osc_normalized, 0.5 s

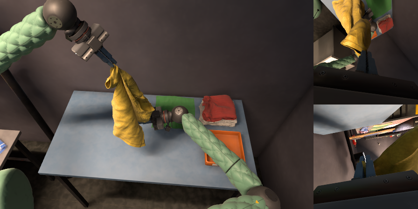R 677 -171 177, -13 97 -20, -99 -13 -3, 4. L 614 -117 608, 4 -55 -84, 73 -56 40, 3. Base. Camera 44 -324 1097, 63 6 -77, 8 -100 -1

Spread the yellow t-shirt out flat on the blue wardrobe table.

[0.297, -0.266, 0.190, -0.238, -0.159, 0.239, 0.89, -0.114, 0.034, -0.086, 0.115, -0.283, -0.126, 0.89, 0.000, 0.000, 0.000]
